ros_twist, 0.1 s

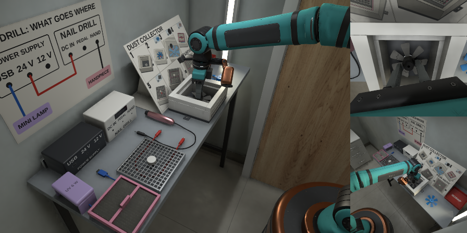R 668 -273 58, 0 0 -100, -3 -100 0, 35. Camera 564 585 621, 18 -76 -63, -97 -23 -1

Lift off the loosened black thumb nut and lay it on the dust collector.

twist: {linear: {x: 0.000, y: 0.002, z: 0.005}, angular: {x: 0.00, y: 0.00, z: 0.47}}
gripper: {position: 0.000}
